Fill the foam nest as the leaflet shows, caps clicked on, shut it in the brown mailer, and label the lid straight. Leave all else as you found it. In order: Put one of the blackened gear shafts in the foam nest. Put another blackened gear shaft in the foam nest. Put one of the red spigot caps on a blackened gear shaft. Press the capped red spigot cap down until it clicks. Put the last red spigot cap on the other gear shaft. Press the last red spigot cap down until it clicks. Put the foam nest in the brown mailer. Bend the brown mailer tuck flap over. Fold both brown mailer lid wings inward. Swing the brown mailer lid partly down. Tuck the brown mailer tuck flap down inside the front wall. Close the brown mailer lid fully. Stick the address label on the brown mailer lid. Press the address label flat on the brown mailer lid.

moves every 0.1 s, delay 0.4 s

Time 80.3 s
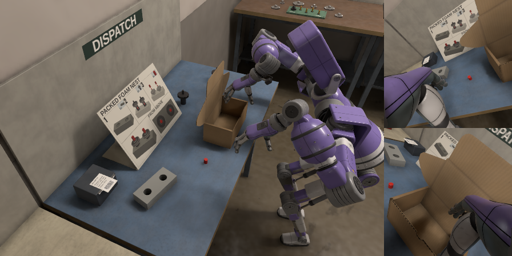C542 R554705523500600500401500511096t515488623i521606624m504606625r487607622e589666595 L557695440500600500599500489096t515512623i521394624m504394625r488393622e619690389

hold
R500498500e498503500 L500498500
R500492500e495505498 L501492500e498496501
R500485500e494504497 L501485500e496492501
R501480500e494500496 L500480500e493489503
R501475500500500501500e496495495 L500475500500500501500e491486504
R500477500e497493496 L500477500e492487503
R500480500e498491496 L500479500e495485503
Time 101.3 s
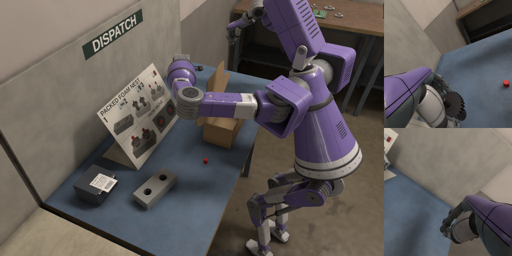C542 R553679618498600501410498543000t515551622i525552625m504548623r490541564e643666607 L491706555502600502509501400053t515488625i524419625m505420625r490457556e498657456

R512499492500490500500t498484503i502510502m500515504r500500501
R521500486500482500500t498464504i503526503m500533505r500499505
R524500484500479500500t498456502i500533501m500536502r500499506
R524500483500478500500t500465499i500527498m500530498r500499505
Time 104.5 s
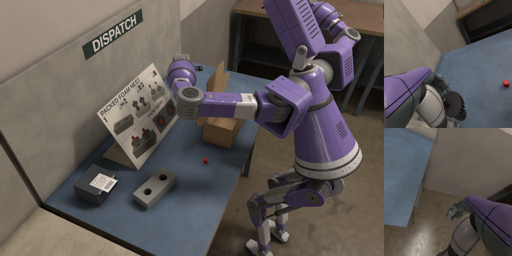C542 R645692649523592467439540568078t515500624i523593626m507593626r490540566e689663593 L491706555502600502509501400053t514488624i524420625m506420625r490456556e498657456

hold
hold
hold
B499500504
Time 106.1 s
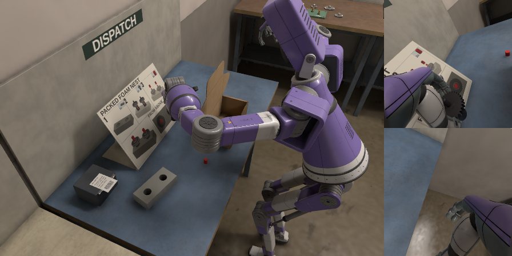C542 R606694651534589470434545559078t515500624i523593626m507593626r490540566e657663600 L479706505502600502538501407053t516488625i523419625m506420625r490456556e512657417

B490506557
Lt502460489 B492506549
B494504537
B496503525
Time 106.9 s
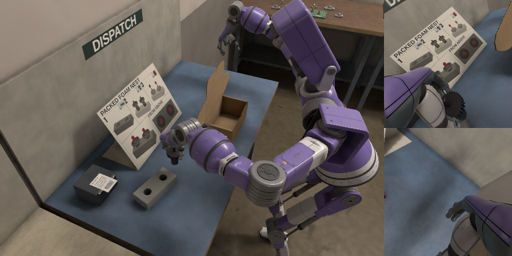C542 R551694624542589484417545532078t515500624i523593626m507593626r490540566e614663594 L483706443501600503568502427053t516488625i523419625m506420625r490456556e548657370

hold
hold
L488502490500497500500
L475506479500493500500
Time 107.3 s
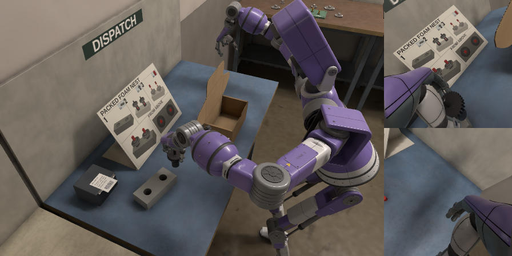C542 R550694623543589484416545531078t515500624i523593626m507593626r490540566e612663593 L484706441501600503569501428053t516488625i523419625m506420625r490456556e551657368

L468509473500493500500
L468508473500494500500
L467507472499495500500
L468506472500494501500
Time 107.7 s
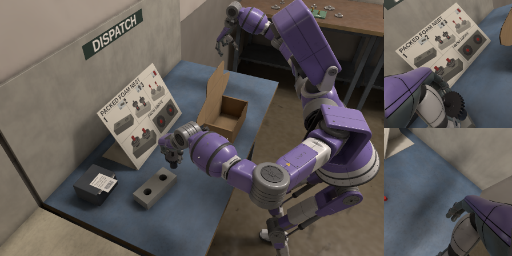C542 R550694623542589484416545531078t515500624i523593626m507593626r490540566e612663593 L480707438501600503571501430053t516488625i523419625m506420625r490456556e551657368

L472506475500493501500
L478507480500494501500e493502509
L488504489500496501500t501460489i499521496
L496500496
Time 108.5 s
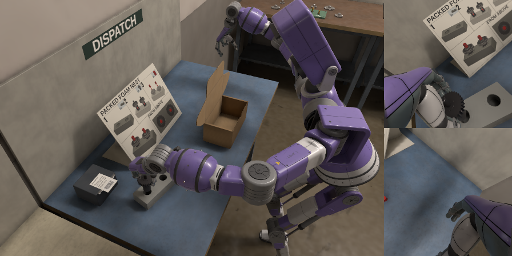C542 R549694623542589484416545531078t515500624i523593626m507593626r490540566e612663593 L458714419500600503582502443053t515488625i524419625m506420625r490456556e545662374

hold
L501498501
hold
Lt505460489
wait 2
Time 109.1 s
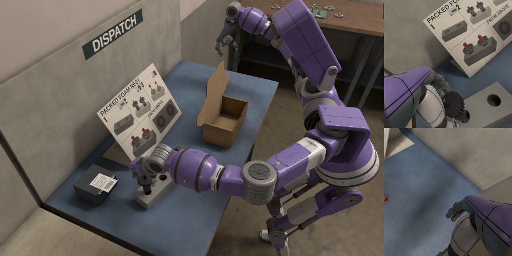C542 R550694623542589484416545531078t515500624i523593626m507593626r490540566e612663593 L458714419500600503582502443053t514488624i525420625m506420625r490456556e545662374

L499503500
L499509500
L499511501
L499508501
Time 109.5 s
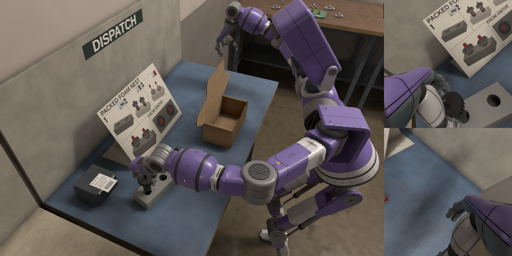C542 R550694623542589484416545531078t515500624i523593626m507593626r490540566e612663593 L458714419500600503582502443053t515488625i525420625m506420625r490456556e545662374

L500508500
L501509499
L501511500
L500513500
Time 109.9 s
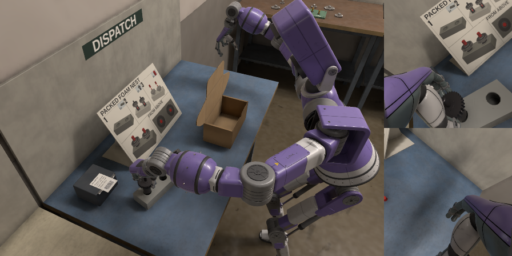C542 R549694623542589484416545531078t515500624i523593626m507593626r490540566e612663593 L458718419500600503582502443053t515488625i525420625m506420625r490456556e545664375

L500515500
L500513500t505460489i497521496
L500507500
L501501500
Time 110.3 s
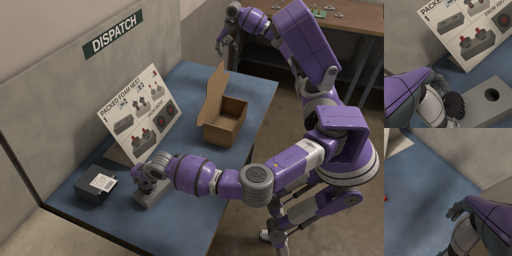C542 R550694623542589484416545531078t515500624i523593626m507593626r490540566e612663593 L458723419500600503582502443053t515488625i525420625m506420625r490456556e545666375

hold
hold
L500503500t503469493i498516497m499515496
Lt501489499i499505500m500505499
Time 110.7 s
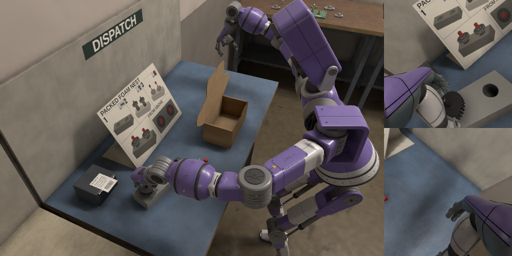C542 R550694623542589484416545531078t515500624i523593626m507593626r490540566e612663593 L458728419500600503582502443053t516488625i524420625m506420625r490456556e545669376

Lt500501500i500499500m500499500
Lt500501500i500499500
Lt500501500i500498500m500498500
Lt500501500i500498500m500498500
Lt500505500i500495500m500494500r500501501
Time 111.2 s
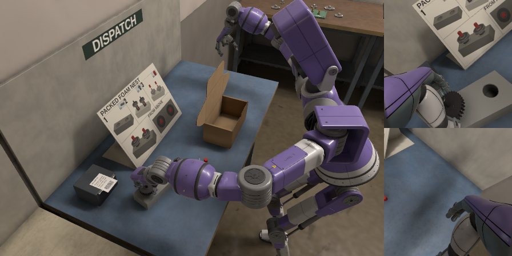C542 R550694623542589484416545531078t515500624i523593626m507593626r490540566e612663593 L458728419500600503582502443054t516489624i524419625m506420625r490456556e544669376

Lt499510499i500490500m500490500r500502505
Lt499508500i500492500r500501505
Lt499503500i500497500m500496500r500501505
Lr500501505
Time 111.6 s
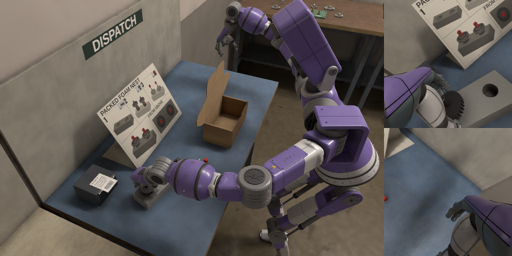C542 R550694623542589484416545531078t515500624i523593626m507593626r490540566e612663593 L458729419500600503582502443059t516491624i524417625m506418625r490456556e544670376

hold
Lt500499500r500501503
hold
hold
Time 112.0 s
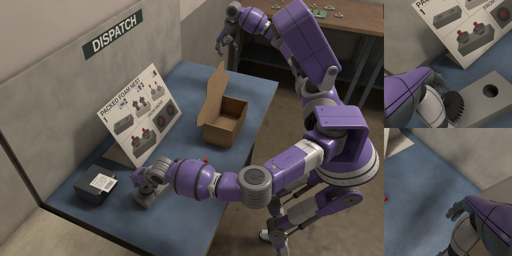C542 R550694623542589484416545531078t515500624i523593626m507593626r490540566e612663593 L458729419500600503582502443077t515500624i524408626m506408625r490458561e544670376

R494491482503499506500 L500486500
R487483463505498511500 L501473501e502485496
R487482452505499512500 L507470503500502501500e505483492
R487486448503499510500 L516476507500504500500e509487488
R487488447502499508500 L528483515500505500500e513490483
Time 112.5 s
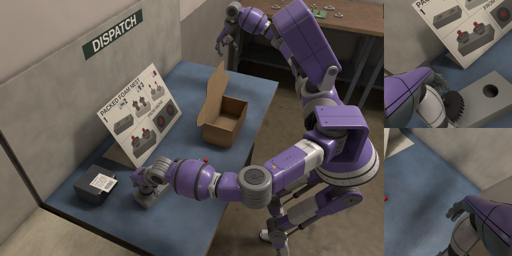C542 R550694623542589484416545531078t515500624i523593626m507593626r490540566e612663593 L458729419500600503582502443075t515498624i524409626m506408625r490460566e545670376

R487488447501500507500 L538489521500504500500e515490481
R490488448501500507500 L543492523500503500500
R491488447502500507500 L544491525500503500500
R492489447502500508500 L544491526
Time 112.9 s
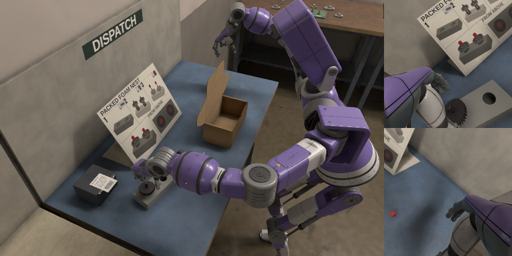C542 R544688604528596492410529532078t515500624i523593626m507593626r490540566e621661594 L461718421499600503580502441075t515498624i524409626m506408625r490460566e547664373

R493491447502500509500 L544490527
R496496452502500510500 L544488527499501499500
R498501461503501511500 L542488526e503490498
R499502477502500507500 L542486527
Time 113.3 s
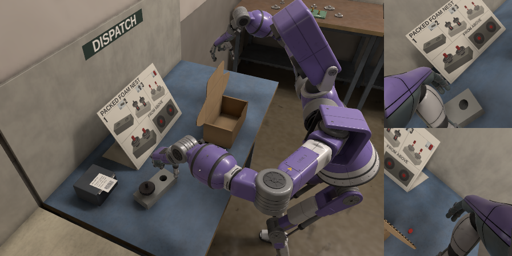C542 R539683581517598496407518533078t515500624i523593626m507593626r490540566e619661594 L479713431498600502577503436075t515498624i524409626m506408625r490460566e554660365

R500501493 L541486526500499499500
R500500500499500500500 L537488524499498499500
L529491520499498499500
L517495512
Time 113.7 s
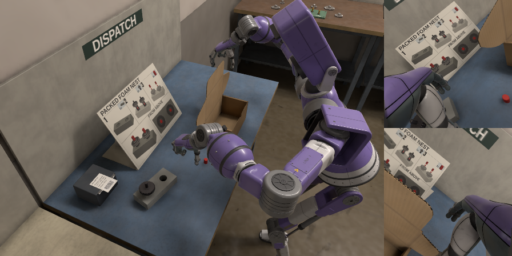C542 R536681560502600500406501534078t515500624i523593626m507593626r490540566e614662594 L498708442498600501576502436075t515498624i524409626m506408625r490460566e557657362

L505499504
L500500501500500499500
hold
hold
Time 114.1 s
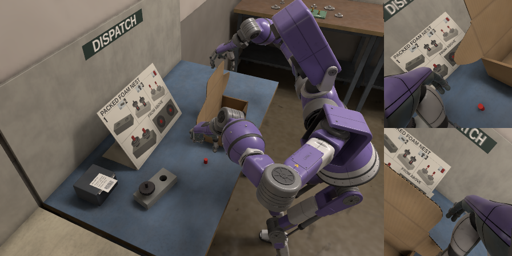C542 R536681558500600500406500534078t515500624i523593626m507593626r490540566e614662594 L513703452499600500578501437075t515498624i524409626m506408625r490460566e555653364

B499499500
B498496501
B497493502
B495491502
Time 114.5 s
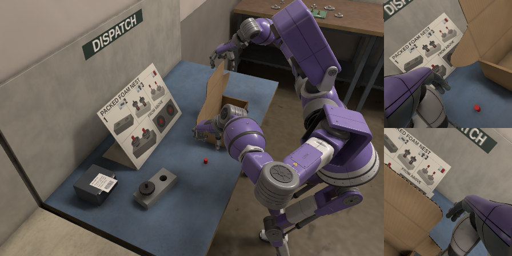C542 R536681558500600500406500534078t515500624i523593626m507593626r490540566e614662594 L516702454500600500578500438075t515498624i524409626m506408625r490460566e554653365

B493488503
B491486504
B490484505
B489481505
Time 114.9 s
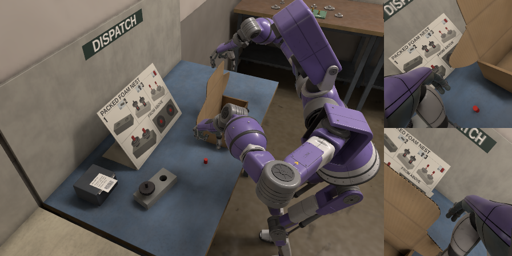C542 R537681560500600500406500533078t515500624i523593626m507593626r490540566e614662595 L517702455500600500579500438075t515498624i524409626m506408625r490460566e555653366

B488479505
B487476506
B486474507
B484472508
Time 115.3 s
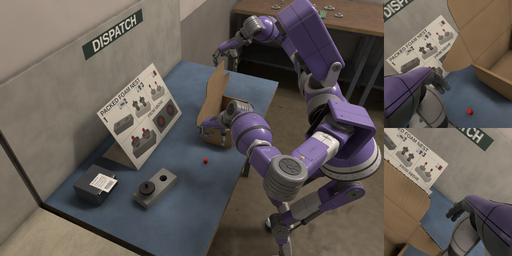C542 R540681565500600500405500532078t515500624i523593626m507593626r490540566e617662600 L522702460500600500579500439075t515498624i524409626m506408625r490460566e561653371

B483470508
B482469508
L500500500 B481467509
B480466509
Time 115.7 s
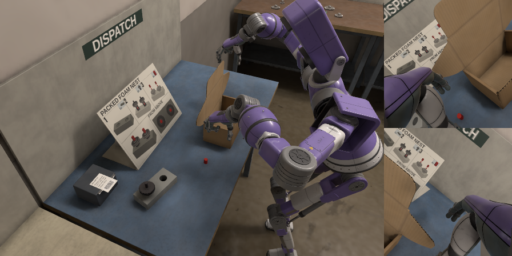C542 R545681573500600500405500530078t515500624i523593626m507593626r490540566e621662610 L529702468500600500580500441075t515498624i524409626m506408625r490460566e569653379

B480465509
B479464510
B479463510
B479462510
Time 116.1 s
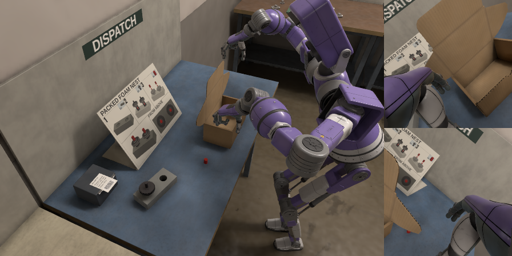C542 R552681584500600500404500528078t515500624i523593626m507593626r490540566e627662622 L538702478500600500582500443075t515498624i524409626m506408625r490460566e581653391

B478462510
B477460511
B478461511
B478460511
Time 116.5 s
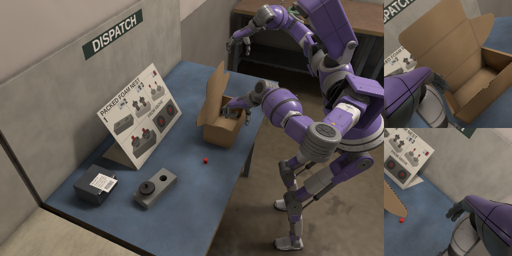C542 R559681595500600500403500525078t515500624i523593626m507593626r490540566e633662637 L548702489500600500583500445075t515498624i524409626m506408625r490460566e594653404

B478461510
B478462510
B478461510
B478461510
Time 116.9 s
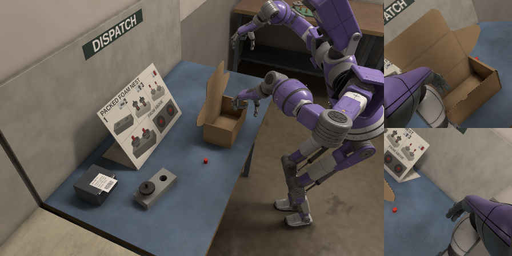C542 R567681611500600500402500522078t515500624i523593626m507593626r490540566e639662653 L560702504500600500585500448075t515498624i524409626m506408625r490460566e608653419

B479463510
B479465510
B480465510
B481466509
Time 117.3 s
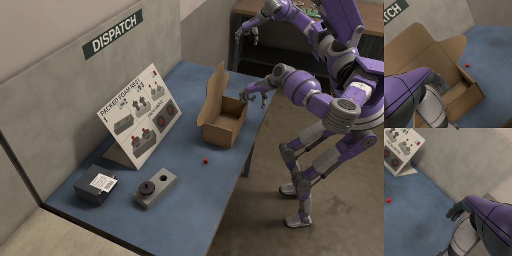C542 R574681625500600500402500518078t515500624i523593626m507593626r490540566e645662670 L570702518500600500587500451075t515498624i524409626m506408625r490460566e621653435

B482468508
B482469508
B483471508
B485473507
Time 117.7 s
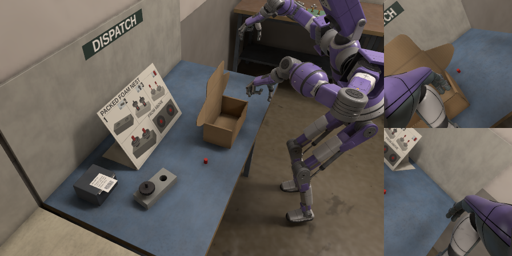C542 R579681636500600500401500516078t515500624i523593626m507593626r490540566e649662685 L578702529500600500588500453075t515498624i524409626m506408625r490460566e633653450

B486475507
B487477506
B488480506
R500500499 B489481505
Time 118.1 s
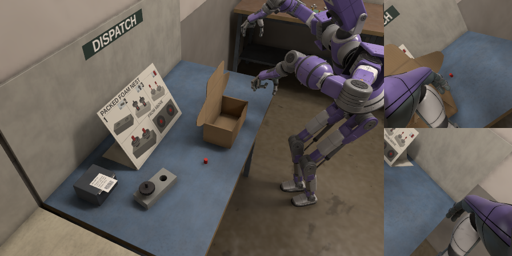C542 R584681648500600500401500513078t515500624i523593626m507593626r490540566e653662698 L586702541500600500590500455075t515498624i524409626m506408625r490460566e642653462

B490484504
B492486504
B494489503
B495491502
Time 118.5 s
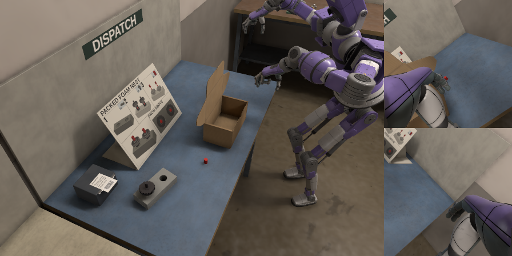C542 R588681657500600500401500511078t515500624i523593626m507593626r490540566e656662708 L592702551500600500590500457075t515498624i524409626m506408625r490460566e649653472

B496494502
hold
B500499500
B500498500
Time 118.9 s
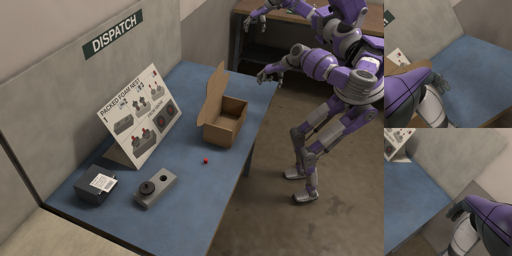C542 R590681662500600500401500510078t515500624i523593626m507593626r490540566e657662715 L595702556500600500591500458075t515498624i524409626m506408625r490460566e653653478

B499496501
B498493501
B497491502
B497489502
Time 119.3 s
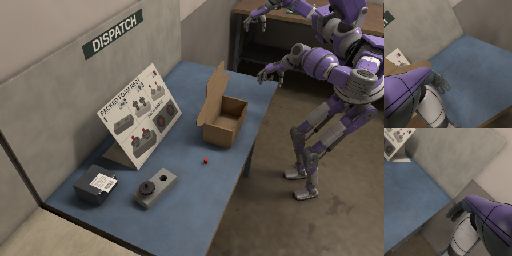C542 R590681663500600500400500510078t515500624i523593626m507593626r490540566e657662716 L596702557500600500591500459075t515498624i524409626m506408625r490460566e655653480

B497487503
B497485503
B496483504
B495480504
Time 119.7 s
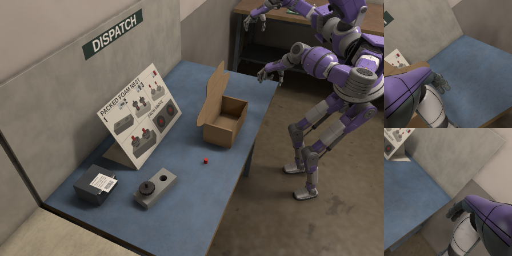C542 R590681666500600500400500509078t515500624i523593626m507593626r490540566e657662719 L597702560500600500591500459075t515498624i524409626m506408625r490460566e655653483

B494478504
B494477504
B494475505
B494473506
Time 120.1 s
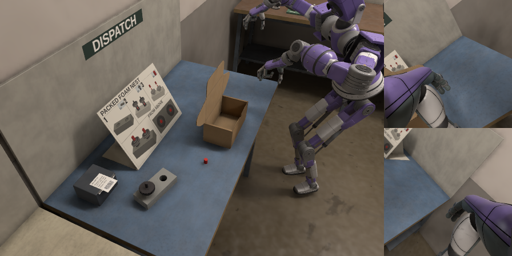C542 R590681671500600500400500509078t515500624i523593626m507593626r490540566e657662725 L597702565500600500592500460075t515498624i524409626m506408625r490460566e657653489

B493471506
B493470506
B493469506
B492467507
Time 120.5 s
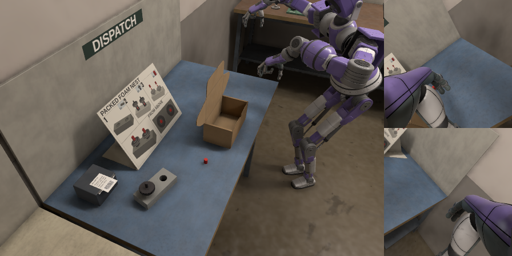C542 R591681680500600500400500507078t515500624i523593626m507593626r490540566e656662735 L599702574500600500592500461075t515498624i524409626m506408625r490460566e660653499

B492466507
B491465507
B491464508
B491462508
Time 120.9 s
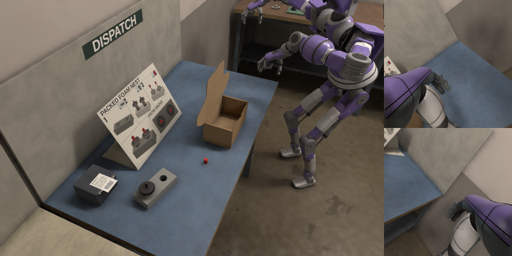C542 R590681693500600500400500505078t515500624i523593626m507593626r490540566e655662747 L601702587500600500593500463075t515498624i524409626m506408625r490460566e663653511

B491462508
B491461508
B491461508
B490461508
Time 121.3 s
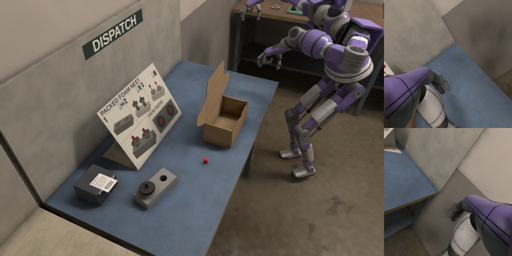C542 R590681706500600500400500503078t515500624i523593626m507593626r490540566e653662762 L603702600500600500594500465075t515498624i524409626m506408625r490460566e666653526

B490460508
B490460508
B491460508
B491460508
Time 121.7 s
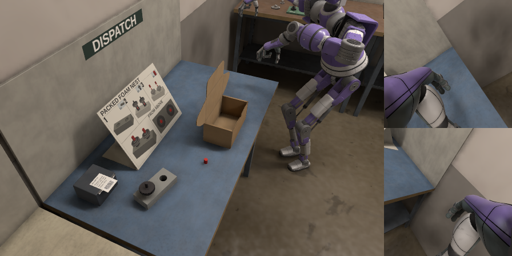C542 R589681721500600500400500500078t515500624i523593626m507593626r490540566e650662778 L604702616500600500595500468075t515498624i524409626m506408625r490460566e670653543

B491461508
B491462508
B491462508
B491462508
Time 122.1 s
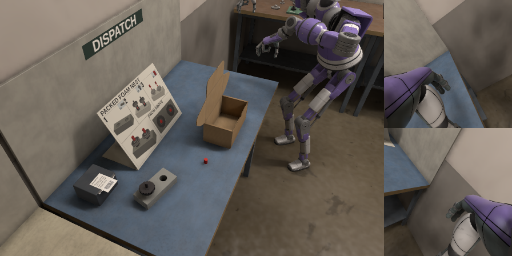C542 R587681736500600500400500498078t515500624i523593626m507593626r490540566e648662795 L606702631500600500595500470075t515498624i524409626m506408625r490460566e673653560

B491463508
B491464507
B491466507
B492466507
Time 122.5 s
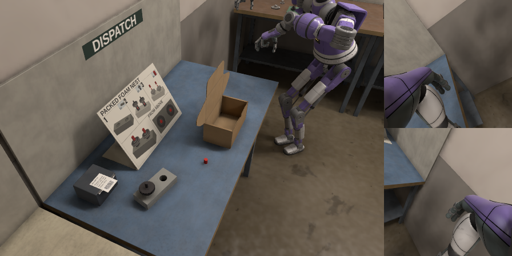C542 R585681751500600500400500495078t515500624i523593626m507593626r490540566e644662811 L606702646500600500596500472075t515498624i524409626m506408625r490460566e675653577

B493468506
B493469506
B493471506
B493472506
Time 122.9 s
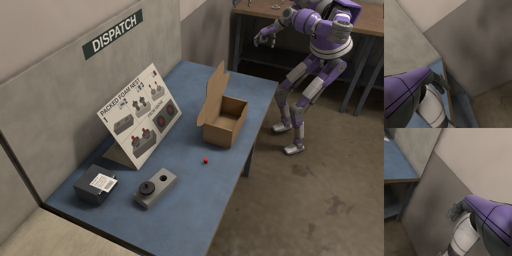C542 R584681764500600500400500493078t515500624i523593626m507593626r490540566e641662826 L607702660500600500597500474075t515498624i524409626m506408625r490460566e678653593

B493474506
B494476505
B494477504
B495480504
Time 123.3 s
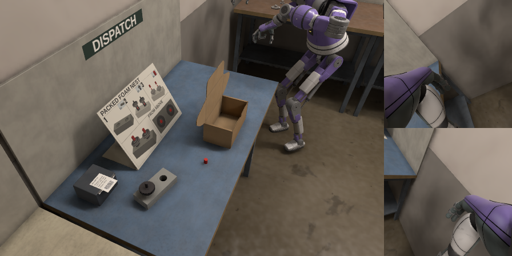C542 R582681776500600500400500491078t515500624i523593626m507593626r490540566e638662839 L607702672500600500597500476075t515498624i524409626m506408625r490460566e679653606

B496482504
B496484504
B497486503
B497488502
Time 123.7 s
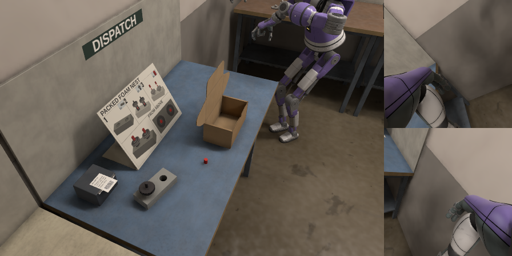C542 R580681785500600500401500490078t515500624i523593626m507593626r490540566e636662849 L607702682500600500597500478075t515498624i524409626m506408625r490460566e680653617

B497490502
B498492502
B499495501
hold
